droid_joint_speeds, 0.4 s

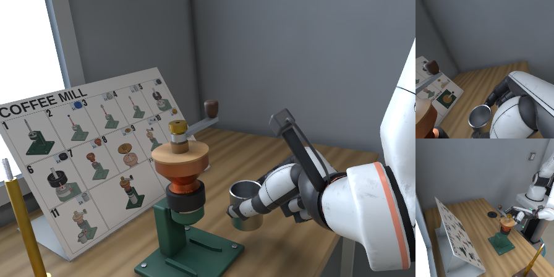R joints -55 29 134 124 -80 69, 504 175 880, 82 3 -57, 7 -100 5, 30, tips 21 31 177, 21 101 178, 9 64 89, -14 60 80, -31 59 72. Torso joints 507. Base. Camera 230 577 1168, 62 -70 -35, -77 -64 -8

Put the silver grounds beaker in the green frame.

[-0.35, 0.13, -0.29, 0.42, 0.00, -0.13, 0.89, 0.000, 0.000, 0.000, 0.000, 0.000, 0.000, 0.000, 0.000, 0.000, 0.000, 0.000, 0.000, 0.000, 0.000, 0.000, 0.000, 0.000, 0.000, 0.000]
